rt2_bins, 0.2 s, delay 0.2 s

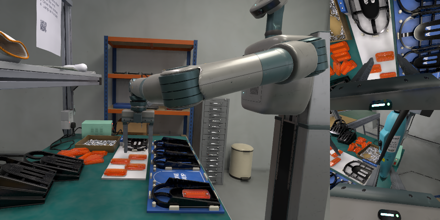R 622 -308 179, 76 28 -59, 35 -94 0, 36. L 608 52 48, 0 1 -100, -100 -1 0, 87. Base. Camera 531 885 328, -4 -99 -13, -100 3 4

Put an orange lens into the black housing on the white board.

0 128 128 128 128 128 128 204 128 128 126 128 128 128 82 128 128 128
